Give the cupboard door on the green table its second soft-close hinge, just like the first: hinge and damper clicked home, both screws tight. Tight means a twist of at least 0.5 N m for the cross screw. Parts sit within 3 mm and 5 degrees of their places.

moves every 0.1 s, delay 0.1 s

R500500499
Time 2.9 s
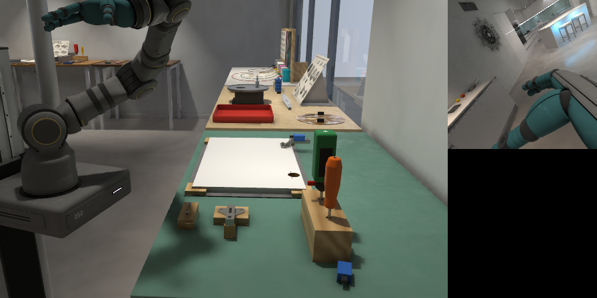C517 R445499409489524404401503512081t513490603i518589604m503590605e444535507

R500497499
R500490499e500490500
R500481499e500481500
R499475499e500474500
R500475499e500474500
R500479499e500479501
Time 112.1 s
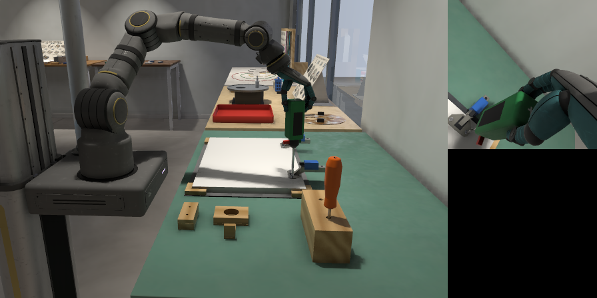C517 R551554507499600500600501496036t505513604i520559605m506563604e449504522

hold
Rt518531491
hold
hold
hold
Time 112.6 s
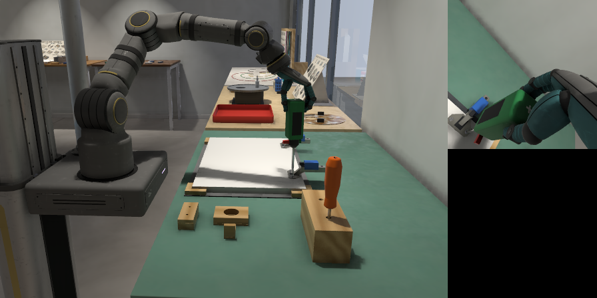C517 R551554507499600500600501496036t511513604i520560605m505562604e449504522

hold
hold
hold
hold
R500506498
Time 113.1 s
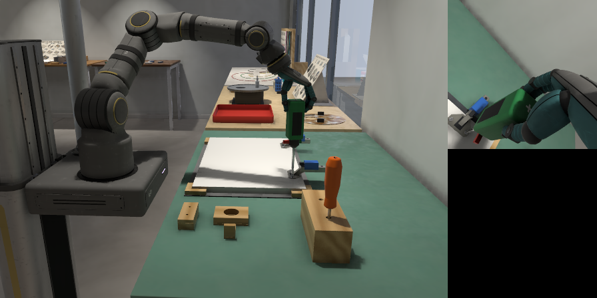C517 R551554507499600500600501496036t511513604i520561605m505563604e449504522

hold
hold
hold
hold
hold
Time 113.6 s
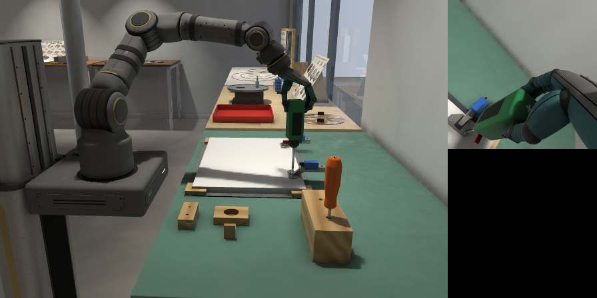C517 R551554506499600500600501496036t511513604i520561605m505563604e449504522

Rt514530491i498486497
hold
hold
hold
hold
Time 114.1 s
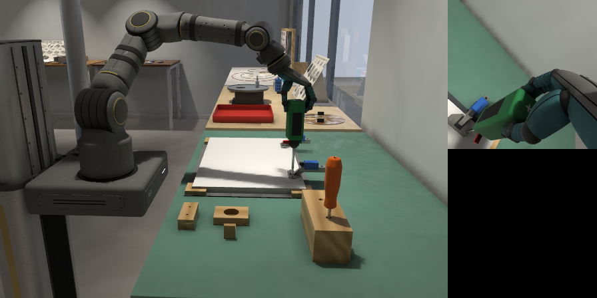C517 R551554506499600500600501496036t512513604i520561605m505563604e449504522

R500506499
hold
hold
hold
hold
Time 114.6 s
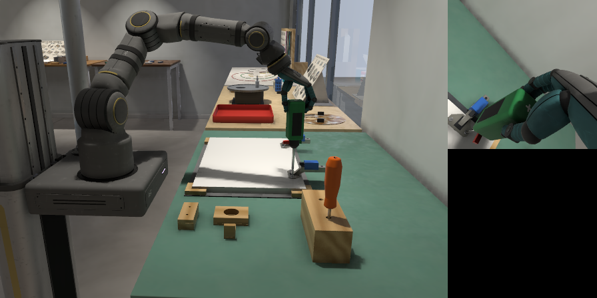C517 R551555506499600500600501496036t512513604i520561605m505563604e449504522

hold
hold
hold
hold
hold
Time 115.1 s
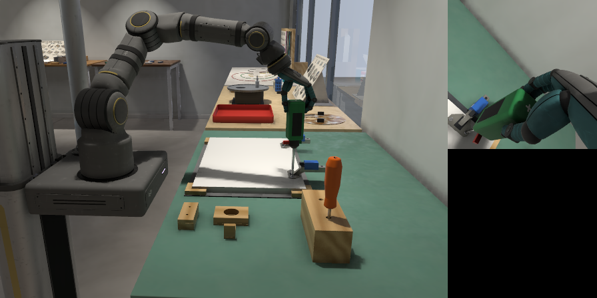C517 R551555506499600500600501496036t512513604i520561605m505563604e449504522

hold
R500506499
hold
hold
hold
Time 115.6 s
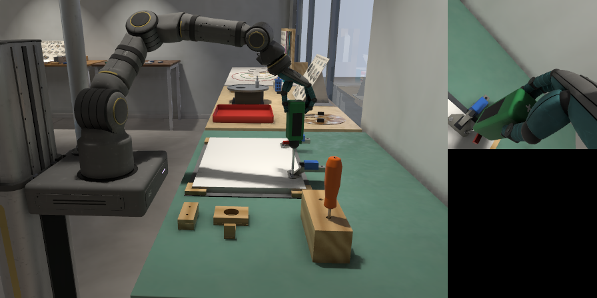C517 R551555506499600500600501496036t512513604i520561605m505563604e449504522

hold
hold
hold
hold
hold
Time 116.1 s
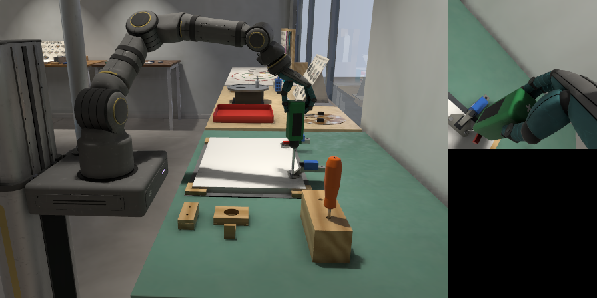C517 R551555506499600500600501496036t512513604i520561605m505563604e449504522

hold
hold
hold
hold
hold
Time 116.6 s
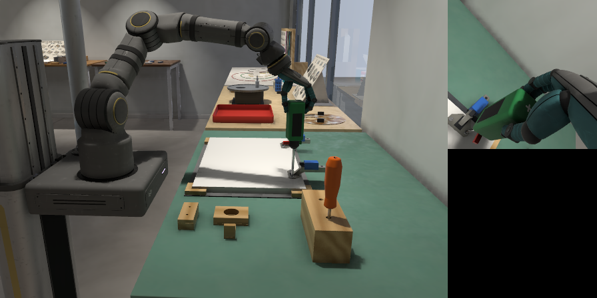C517 R551555506499600500600501496036t512513604i520561605m505563604e449504522

hold
hold
R500504498500498500500t516528492i497487496m498486496
R500502498500493500500t514524494i497489497m498488497
R500501498500490501500t513521496i497491498m498489498
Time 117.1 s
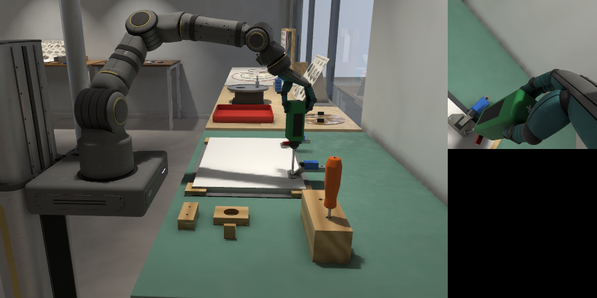C517 R551555507500600500600500499036t510513604i520560605m505563605e449504522

R500499498500489501500t512519497i498492498m499491498
R500498499500488500500t510517497
R500497499500488500500t509517497i499493499m500492498
R500496499500489500500t507516498
R500496499500491500500t506515498m500493499
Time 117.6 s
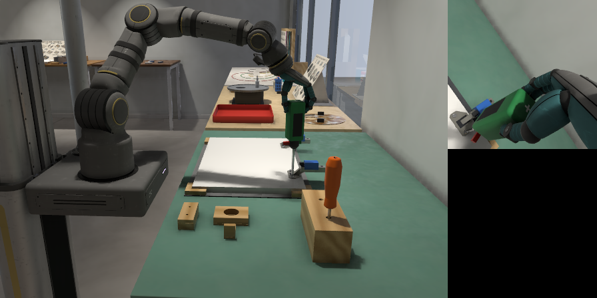C517 R551555506499600499598501519037t515512605i519562605m505562605e450500516

R500496499500492500500t504514498
R500496499500493500500m500494498
R500496499501494500500t501514498
R500496499501495500500t500514498
hold
